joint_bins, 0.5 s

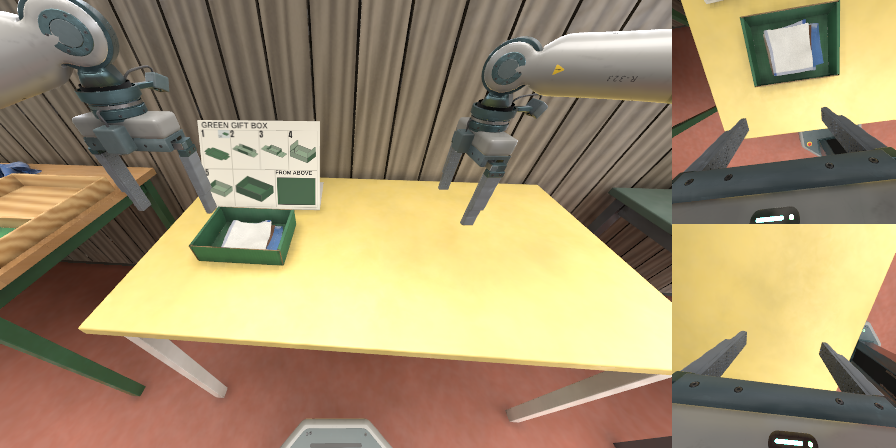R joints 127 46 -115 105 -66 87 -37, 566 -279 201, 0 -1 -100, -100 0 0, 128. L joints 114 57 -86 113 112 -106 57, 498 317 242, 0 0 -100, -6 -100 0, 128. Torso joints 555. Base. Head 0 41. Camera 139 0 508, 75 0 -66, 0 -100 0

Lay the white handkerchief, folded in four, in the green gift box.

done
